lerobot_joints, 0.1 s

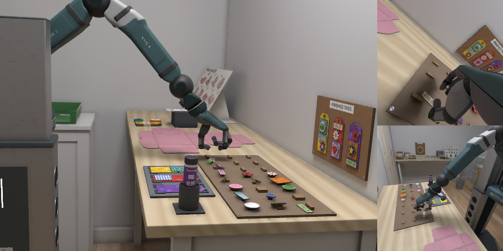R joints 100 41 99 3 -1, -30 -615 30, -1 0 -100, -16 -99 0, 15, tips 17 25 106, 17 66 107, 6 43 74. Torso joints 595. Base. Camera -1323 -286 343, 97 -18 -17, -18 -98 4
{"j1.pos": 99.7, "j2.pos": 40.8, "j3.pos": 98.8, "j4.pos": 3.3, "j5.pos": -0.8, "grip.pos": 15, "thumb_x.pos": 16.6, "thumb_y.pos": 24.9, "thumb_z.pos": 106.2, "index_x.pos": 17.4, "index_y.pos": 65.8, "index_z.pos": 107.5, "middle_x.pos": 6.4, "middle_y.pos": 43.4, "middle_z.pos": 73.8, "t1.pos": 595.1, "forward.pos": 0.0, "left.pos": 0.0, "turn_left.pos": 0.0}

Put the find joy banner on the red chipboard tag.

{"j1.pos": 99.7, "j2.pos": 40.9, "j3.pos": 98.9, "j4.pos": 3.0, "j5.pos": -0.8, "grip.pos": 12, "thumb_x.pos": 17.2, "thumb_y.pos": 27.8, "thumb_z.pos": 105.5, "index_x.pos": 17.3, "index_y.pos": 64.7, "index_z.pos": 107.1, "middle_x.pos": 6.4, "middle_y.pos": 43.4, "middle_z.pos": 72.2, "t1.pos": 595.1, "forward.pos": -0.1, "left.pos": 0.0, "turn_left.pos": 0.0}
